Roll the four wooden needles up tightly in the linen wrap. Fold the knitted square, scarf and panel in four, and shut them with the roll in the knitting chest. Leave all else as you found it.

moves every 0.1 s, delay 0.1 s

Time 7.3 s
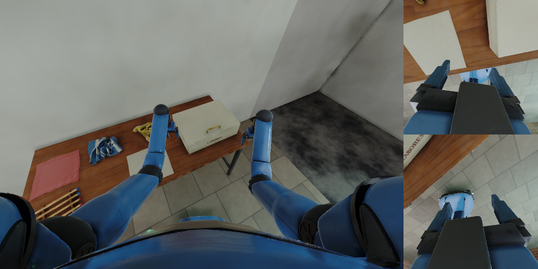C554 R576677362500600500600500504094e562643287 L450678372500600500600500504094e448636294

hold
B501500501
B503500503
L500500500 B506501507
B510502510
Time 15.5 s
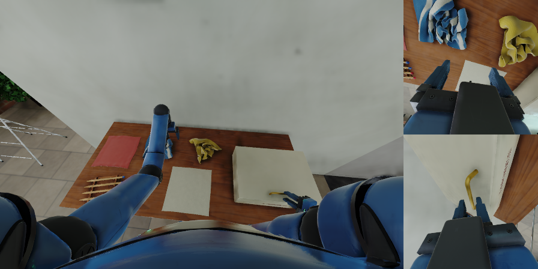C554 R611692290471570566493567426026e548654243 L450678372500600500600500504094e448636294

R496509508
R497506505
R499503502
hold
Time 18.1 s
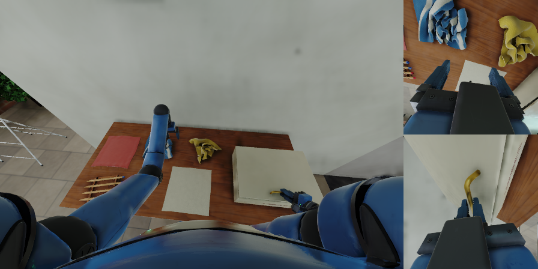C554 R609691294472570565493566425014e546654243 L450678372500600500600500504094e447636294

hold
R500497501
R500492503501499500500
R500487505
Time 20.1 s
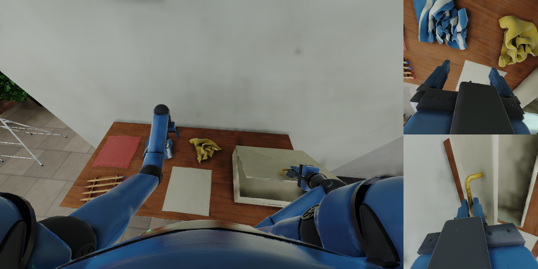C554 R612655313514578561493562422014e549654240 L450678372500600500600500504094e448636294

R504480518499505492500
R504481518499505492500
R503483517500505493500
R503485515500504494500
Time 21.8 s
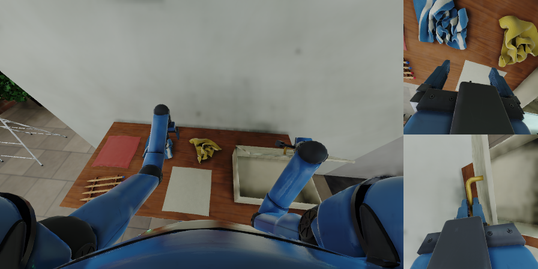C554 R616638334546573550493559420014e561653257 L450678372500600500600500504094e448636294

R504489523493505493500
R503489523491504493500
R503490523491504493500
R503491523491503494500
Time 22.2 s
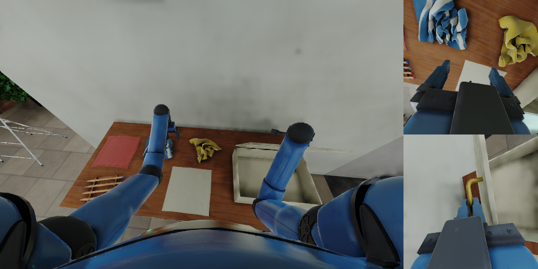C554 R617634343557573537492549413014e564650271 L450678372500600500600500504094e448636294

R502491523490502495500
R502492523491501497500
R502493524491500499500
R502494524491500500500
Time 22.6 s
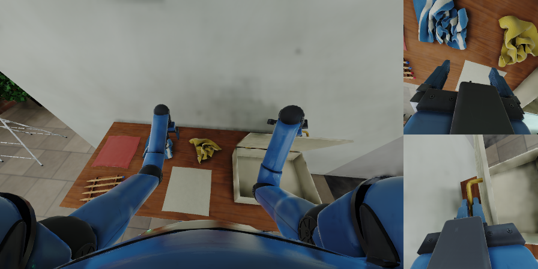C554 R618631353561575524491537407014e566644285 L450678372500600500600500504094e448636294

R502495524491499501500
R502496525491499501500
R502497525491499500500
R502498525491499500500
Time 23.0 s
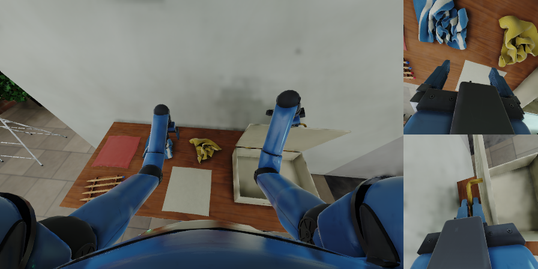C554 R619629363561578514491524403014e568636297 L450678372500600500600500504094e448636294

R502499524491500501500
R501500522492500501500
R501501520493499501500
R501501516495499501500
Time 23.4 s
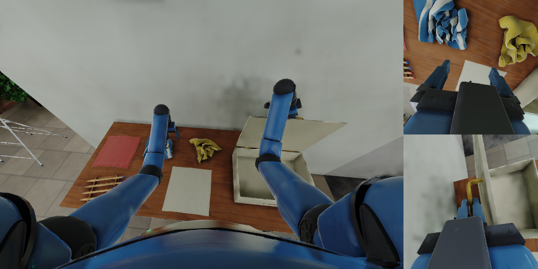C554 R620629373560580503490511401014e569627307 L450678372500600500600500504094e448636294

R501501514496499500500
R501502513496499500500
R501502512496499501500
R500501507497500501500
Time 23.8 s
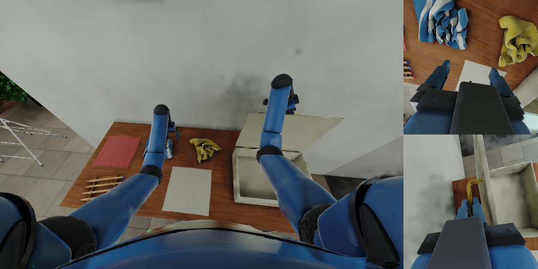C554 R620630378559581498491504401014e570622312 L450678372500600500600500504094e448636294

R500501503
R500501501500499500500
hold
hold
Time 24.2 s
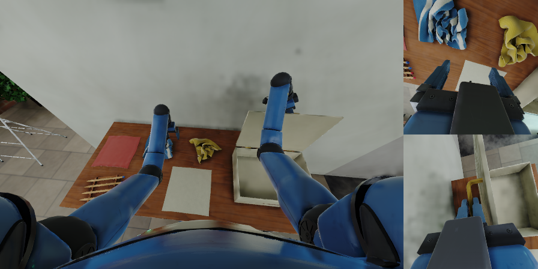C554 R620630379559581497491503400013e570621312 L450678372500600500600500504094e448636294

R500502502
R500503504499500501500
R500503506498499501500
R500503506498499501500
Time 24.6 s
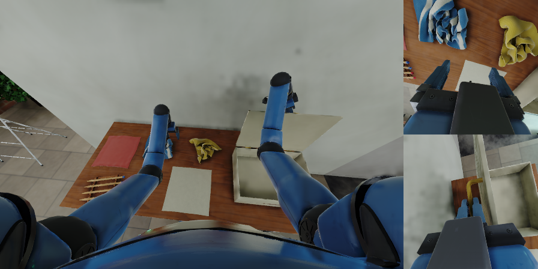C554 R620630380559581496491502400013e570620314 L450678373500600500600500504094e448636295

R500503506498500500500
R500503506498500500500
R500503506498499501500
R501502506498499501500
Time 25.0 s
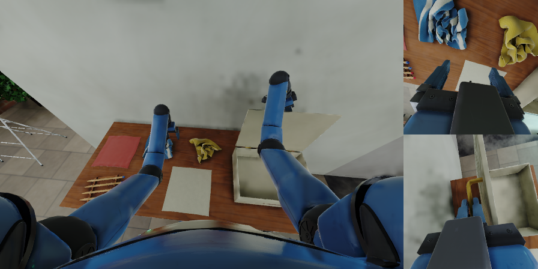C554 R620631382559581494491499400013e570617316 L450678372500600500600500504094e448636294

R501502505498500501500
R501502506498500500500
R501502506498500500500
R501502506498500500500
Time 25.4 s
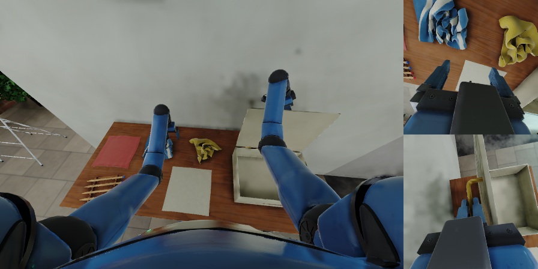C554 R621631385558581491491496401014e571614318 L450678372500600500600500504094e448636294

R501502506498499501500
R501502506498499501500
R501502505498499500500
R501502505498500500500
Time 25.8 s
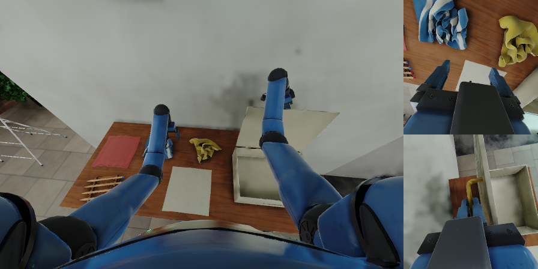C554 R621632387558581489491492401013e571611320 L450678372500600500600500504094e448636294

R501503506498500500500
R501503506498499500500
R501503506498499501500
R500503506498500501500
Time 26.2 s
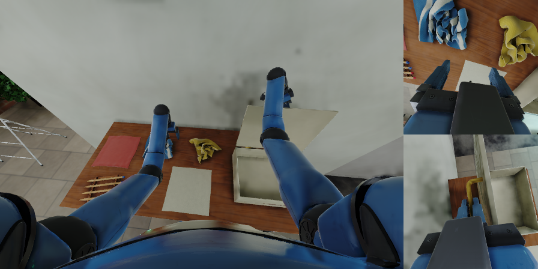C554 R621633389558580486492489401013e571607322 L450678372500600500600500504094e448636294

R501502506498500500500
R501502506498499500500
R501502506498499500500
R501502506498500500500
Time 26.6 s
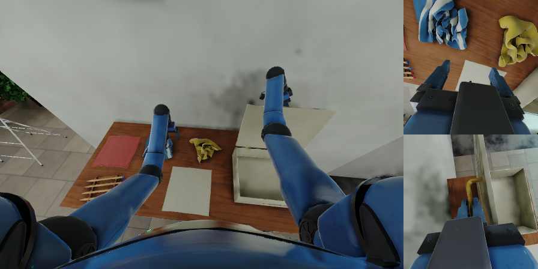C554 R621633391558580483492486401013e571602325 L450678372500600500600500504094e448636294

R501502506498500501500
R500502506
R500502506499499500500
R500500500500499500500
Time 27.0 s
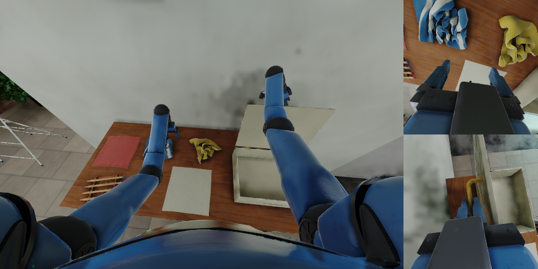C554 R622634393557580481491483402014e572597328 L450678373500600500600500504094e448636295

hold
hold
hold
hold
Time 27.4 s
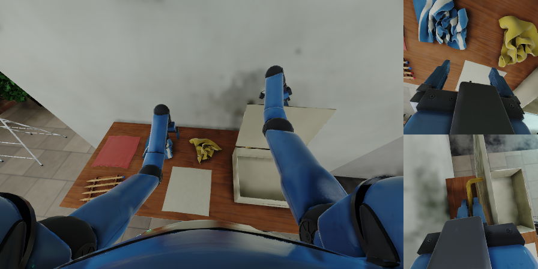C554 R621634392557580481491483402014e572599326 L450678372500600500600500504094e448636294

hold
R500501501500500500509
hold
hold
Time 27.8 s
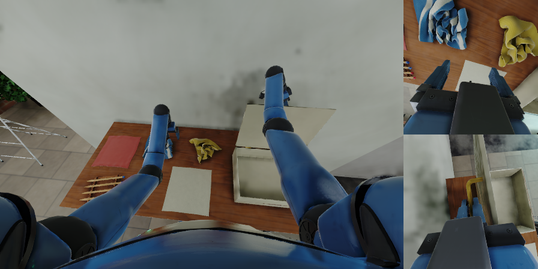C554 R621634392557580481491483402013e572599326 L450678372500600500600500504094e448636294

hold
hold
hold
hold
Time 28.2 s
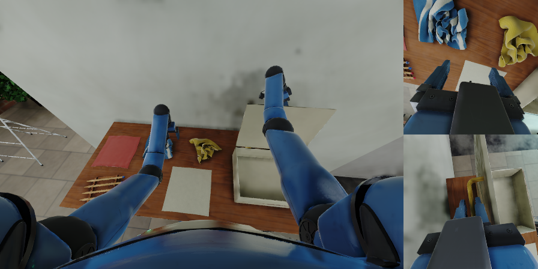C554 R621634392557580481491483402022e571599326 L450678372500600500600500504094e448636294

hold
R499498499
R498496500
R495493501
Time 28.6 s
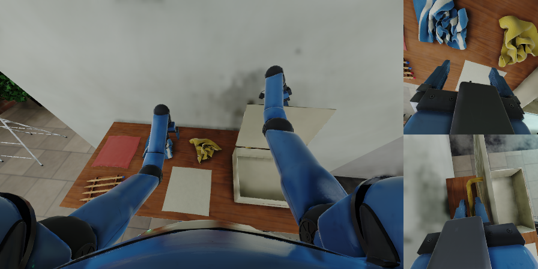C554 R621633392557580481491483402022e571599326 L450678372500600500600500504094e448636294

R493490502
R491488502
R491487501
R492488501
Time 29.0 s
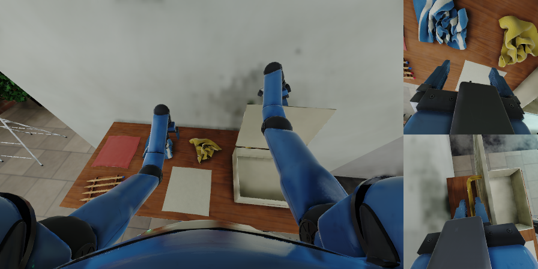C554 R617629393557580481491483402022e570597327 L450678372500600500600500504094e448636294

R494491501
R497495501
R499498500
hold
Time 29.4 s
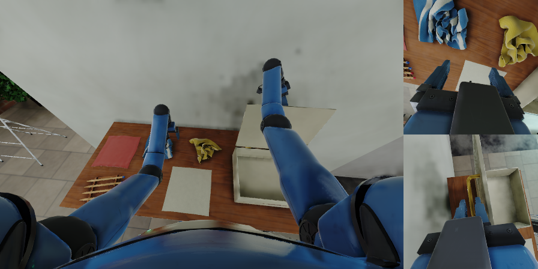C554 R616626394557580481491483402022e569596328 L450678372500600500600500504094e448636294

hold
R497495501502500499500
R494490502505500497500
R491485503509500495500
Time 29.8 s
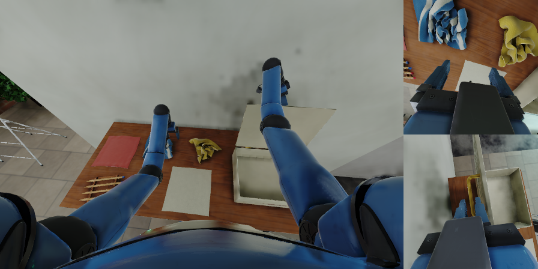C554 R615625394558580483491486401022e568596327 L450678372500600500600500504094e448636294

R489481503512500494500
R486479502514500493500
R485478500515500492503
R486480495516499493500
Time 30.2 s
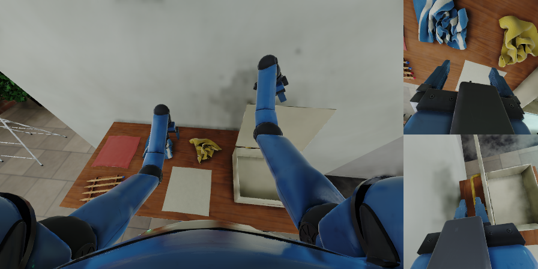C554 R609615395567574501491509401022e562607323 L450678372500600500600500504094e448636294

R486484488516498495504
R487489479516496497500
R487493473516495499506
R488496470516495499500
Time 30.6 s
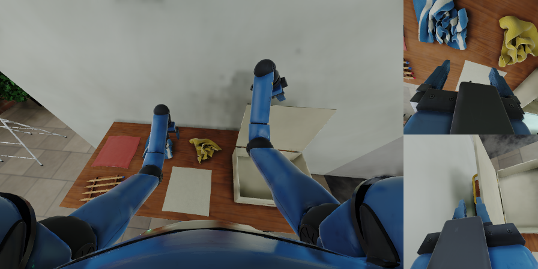C554 R602610387569568523498534406028e558622313 L450678372500600500600500504094e448636294

R488496469516495499500
R487497469516494499500
R486499469514492499503
R486505473507489497500
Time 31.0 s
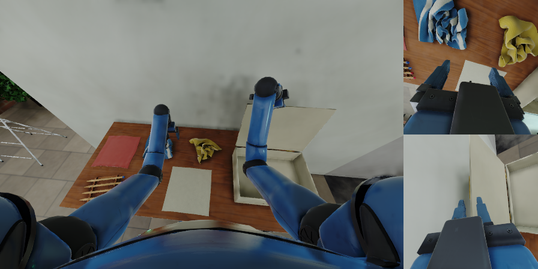C554 R597608375567561543506553415031e556633302 L450678372500600500600500504094e448636294

R486510479500486495500
R488514486496485494500
R490515491493486494500
R491516492491486494500
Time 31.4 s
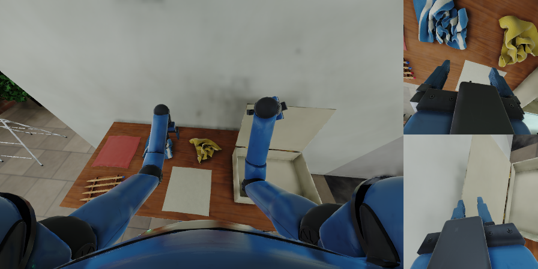C554 R591614367560556557530550419031e555645285 L450678372500600500600500504094e448636294

R490515492491486494503
R490515492491486494500
R490515492492486494500
R491515491492486494500
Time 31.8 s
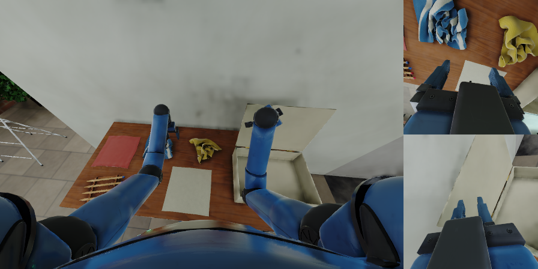C554 R587621363553559561551536422034e555648276 L450678372500600500600500504094e448636294

R491515491492486494500
R490515492492486494500
R490516492491486494500
R490516492491486494500
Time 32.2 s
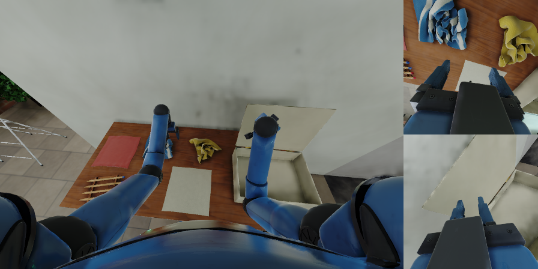C554 R582627359545562564570520431034e555651269 L450678372500600500600500504094e448636294

R490515491492486494503
R490515491492486494500
R490515491492486494500
R491515491492486494500
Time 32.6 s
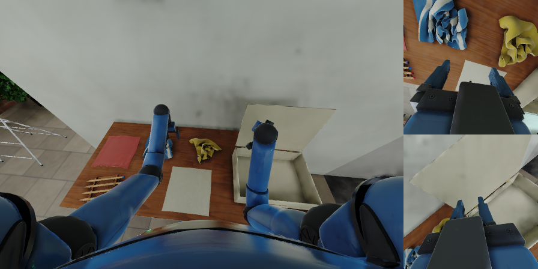C554 R578634355537566565584505447037e555653261 L450678372500600500600500504094e448636294

R491515491492486494500
R490515491491486494500
R490516490491486494500
R490516490492486494500
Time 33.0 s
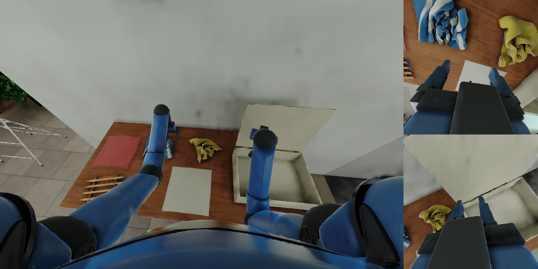C554 R574640352531571564593493464037e555653257 L450678372500600500600500504094e448636294

R491515490492486494503
R491514491492486494500
R491515492492486494500
R492514493493486494500
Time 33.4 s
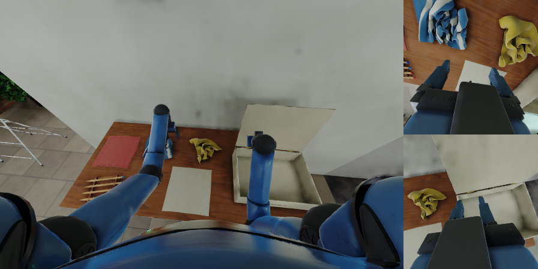C554 R570648348524576560597479489040e554654251 L450678372500600500600500504094e448636294

R492512494493485494500
R493511495494485494500
R494510496494484494500
R494509496494484494500
